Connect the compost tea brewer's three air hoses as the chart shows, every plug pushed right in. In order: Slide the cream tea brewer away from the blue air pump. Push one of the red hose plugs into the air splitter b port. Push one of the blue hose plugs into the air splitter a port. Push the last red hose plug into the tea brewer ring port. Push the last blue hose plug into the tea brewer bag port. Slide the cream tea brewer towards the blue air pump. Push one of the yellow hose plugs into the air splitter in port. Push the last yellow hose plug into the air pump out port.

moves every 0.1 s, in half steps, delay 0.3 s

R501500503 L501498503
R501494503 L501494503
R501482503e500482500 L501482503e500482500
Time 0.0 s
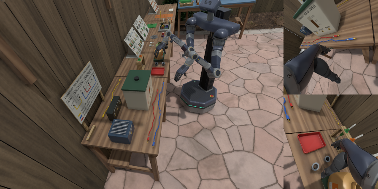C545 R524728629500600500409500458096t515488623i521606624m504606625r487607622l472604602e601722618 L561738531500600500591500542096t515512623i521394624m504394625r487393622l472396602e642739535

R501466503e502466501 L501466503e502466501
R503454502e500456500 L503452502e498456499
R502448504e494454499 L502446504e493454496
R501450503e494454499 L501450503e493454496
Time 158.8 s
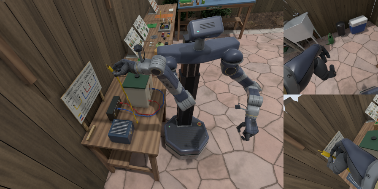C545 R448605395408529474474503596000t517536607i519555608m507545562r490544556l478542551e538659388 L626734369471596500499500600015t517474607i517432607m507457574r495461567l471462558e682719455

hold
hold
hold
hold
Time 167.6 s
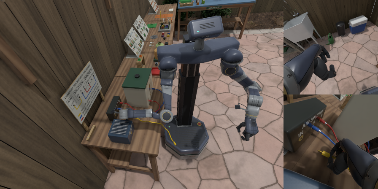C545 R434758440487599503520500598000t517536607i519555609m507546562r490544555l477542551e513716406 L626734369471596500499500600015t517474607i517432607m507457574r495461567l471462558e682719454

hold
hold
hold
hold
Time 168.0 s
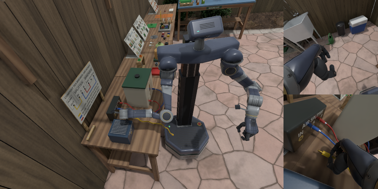C545 R434758440487599503520500598000t517536607i519555609m507546562r490544555l477542551e513716406 L626734369471596500499500600015t517474607i517432607m507457574r495461567l471462558e682719454

hold
hold
hold
hold
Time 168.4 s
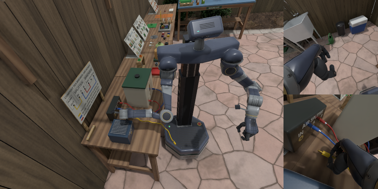C545 R434758440487599503520500598000t517536607i519555609m507546562r490544555l477542551e513716406 L626734369471596500499500600015t517474607i517432607m507457574r495461567l471462558e682719454

hold
hold
hold
hold
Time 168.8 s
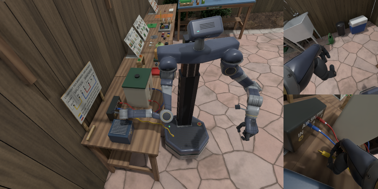C545 R434758440487599503520500598000t517536607i519555609m507546562r490544555l477542551e513716406 L626734369471596500499500600015t517474607i517432607m507457574r495461567l471462558e682719454

hold
hold
hold
hold
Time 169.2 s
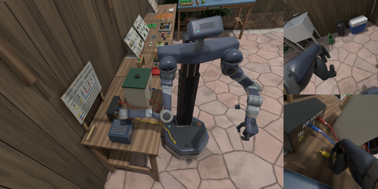C545 R434758440487599503520500598000t517536607i519555609m507546562r490544555l477542551e513716406 L626734369471596500499500600015t517474607i517432607m507457574r495461567l471462558e682719454

hold
hold
hold
hold
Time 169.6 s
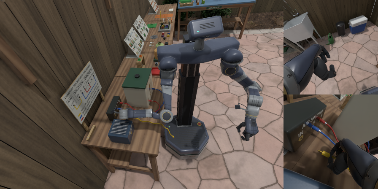C545 R434758440487599503520500598000t517536607i519555609m507546562r490544555l477542551e513716406 L626734369471596500499500600015t517474607i517432607m507457574r495461567l471462558e682719454

hold
hold
hold
hold
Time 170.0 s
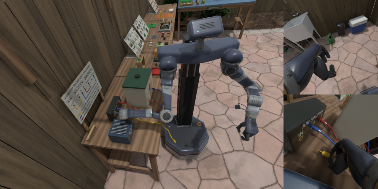C545 R434758440487599503520500598000t517536607i519555609m507546562r490544555l477542551e513716406 L626734369471596500499500600015t517474607i517432607m507457574r495461567l471462558e682719454

hold
hold
hold
hold
